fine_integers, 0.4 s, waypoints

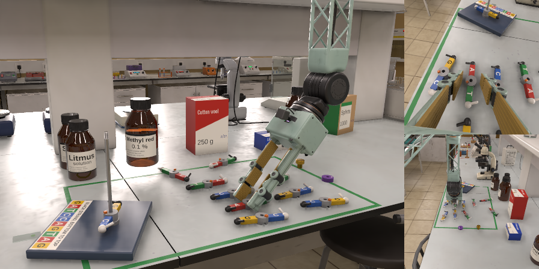R 625 -389 931, 65 2 -76, 4 -100 0, 49. Base. Camera 1090 321 1296, -41 -88 -24, -91 42 1
62457,-38919,93107,-29312,-569,-10945,4902,0,0,0

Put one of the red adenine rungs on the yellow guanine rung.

62448,-38905,93115,-29317,-561,-10937,902,23,-13,-1
